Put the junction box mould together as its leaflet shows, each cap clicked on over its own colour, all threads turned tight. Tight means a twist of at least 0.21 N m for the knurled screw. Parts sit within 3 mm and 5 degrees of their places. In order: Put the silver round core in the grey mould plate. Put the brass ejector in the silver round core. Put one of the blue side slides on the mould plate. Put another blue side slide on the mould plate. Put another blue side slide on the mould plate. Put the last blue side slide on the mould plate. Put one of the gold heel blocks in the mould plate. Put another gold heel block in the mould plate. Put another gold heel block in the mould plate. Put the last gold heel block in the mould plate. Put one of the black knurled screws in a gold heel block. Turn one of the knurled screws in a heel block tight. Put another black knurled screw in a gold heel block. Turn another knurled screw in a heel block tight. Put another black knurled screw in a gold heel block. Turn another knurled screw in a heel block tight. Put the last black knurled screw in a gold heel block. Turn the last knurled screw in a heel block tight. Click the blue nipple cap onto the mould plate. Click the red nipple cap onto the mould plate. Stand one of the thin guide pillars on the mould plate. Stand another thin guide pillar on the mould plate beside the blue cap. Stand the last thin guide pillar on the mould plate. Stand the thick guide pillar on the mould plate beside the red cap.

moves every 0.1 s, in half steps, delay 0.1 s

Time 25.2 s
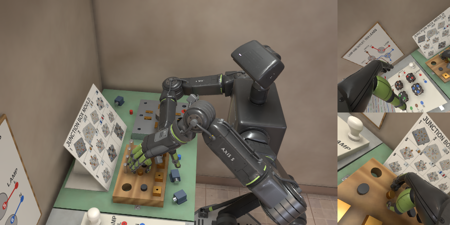C540 R479775488500600500400500509037t515521624i523573626m506573625r490540566l478539560e514717562 L500673408500600501600500491096t515512623i521394624m504394625r487393622l472396602e577666372

R503498501
hold
Rt500507500i500493500m500494500
Rt500513500i500487500m500488500
Rt500513500i500486500m500488500
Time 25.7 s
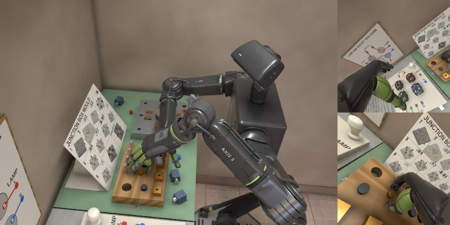C540 R479775488500600500400500509035t515522625i523572626m506572625r490540566l478539560e514718562 L500673408500600501600500491096t515512623i521394624m504394625r487393622l472396602e577666372

Rt501503499i500497499m500498499
Rt501508497i499496498m500499498r500500499l501500498
Rt502514495i499494497m500496497r500500497
Rt502516495i499492497m500494497l501500497
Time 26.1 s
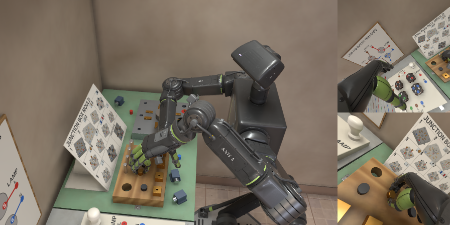C540 R479775488500600500400500509018t515531624i523564626m506563624r490540565l479539559e514718562 L500673408500600501600500491096t515512623i521394624m504394625r487393622l472396602e577666372

Ri499490497m500493498r500500497
Rr500500497l501500497
Rr500500497
Rt501510497i499494498m500497499r500500497l500500498
